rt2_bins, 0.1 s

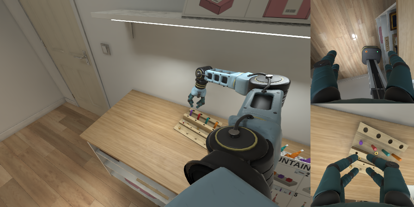R 336 -659 160, -1 0 -100, -89 -46 1, 17, tips 19 -17 131, 19 17 131, -19 16 131, -19 -17 131. L 515 215 383, -1 0 -100, 0 -100 0, 112, tips 19 66 131, 19 -66 131, -19 -66 131, -19 66 131. Base. Head -46 41. Camera 119 -61 679, 52 -54 -66, -72 -70 1

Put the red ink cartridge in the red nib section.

0 127 128 128 128 128 128 216 128 128 128 128 128 128 128 128 128 128 128 128 127 128 128 128 128 128 0 128 128 128 128 128 128 128 128 128 128 128 128 134 129 132 128 128
